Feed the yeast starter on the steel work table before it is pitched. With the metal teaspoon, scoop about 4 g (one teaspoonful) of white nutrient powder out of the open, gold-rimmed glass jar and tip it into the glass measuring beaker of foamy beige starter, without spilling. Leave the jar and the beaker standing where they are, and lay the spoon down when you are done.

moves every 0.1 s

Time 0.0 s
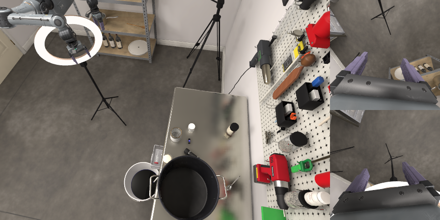C561 R350747493510600498417507445094e272663492 L352772616500599485430510571094e379684691

hold
R500498500 L500498500
R500492500e500492500 L500492500e500492500
R500485500e500484500 L500485500e500485500
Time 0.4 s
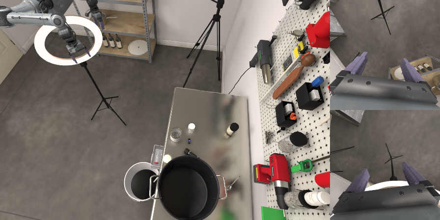C561 R350745494509600498417507445094e272662492 L352770616500599485430510571094e379682691

R500479500e500479500 L501479500e500479500
R500475500e500477501 L500475500e500476501
R500475500e500477501 L500475500e500476500
R500477500e500478500 L500477500e500478500
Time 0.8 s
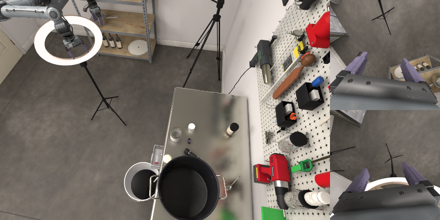C561 R350734494509600498417507445094e271652493 L352759616500599485430510571094e379672691

R500478500e500478500 L500478500e500478500
R500479500e500479500 L500479500e500479500
R500480500e500480500 L500480500e500480500
R500481500e500480500 L500480500e500480500
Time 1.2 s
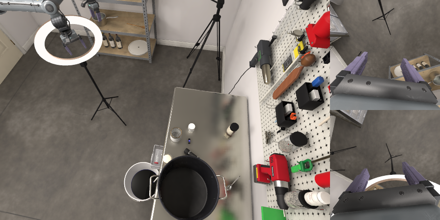C561 R350724494510600498417507445094e271642493 L352749616500599485430510571094e379663691

R500480500e500480500 L500480500e500480500
R500481500e500480500 L500481500e500481500
R500485500e501483499 L500486500e501484499
R500493500e501489499 L500493500e501490499
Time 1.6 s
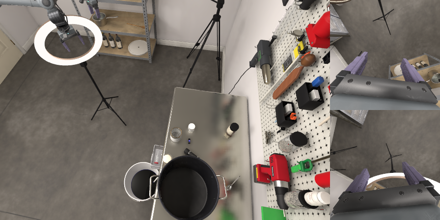C561 R350717493510600498417507445094e272634492 L352742616500599485430510571094e379654691

hold
hold
hold
hold
R500499500
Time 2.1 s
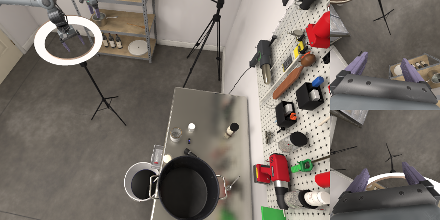C561 R350717494510600498417507445094e272633492 L352742616500599485430510571094e379654691

B503502500
B510508500
B519516499
B527523498
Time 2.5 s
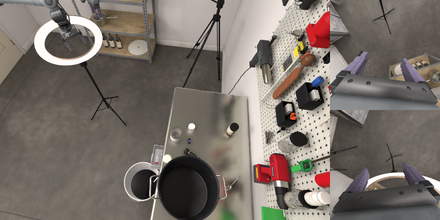C561 R355717496510600498416507445094e276633495 L357742618500599485430510571094e384654693

B535529498
B541534498
B546537498
B548539498
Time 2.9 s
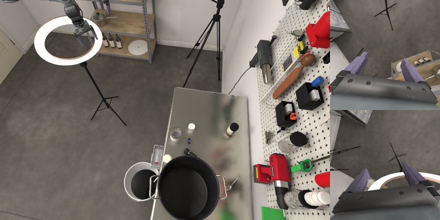C561 R374717507510600498416507446094e295633506 L376742629500599485431510571094e404654704

B550541498
B550541498
B548539498
B544536498
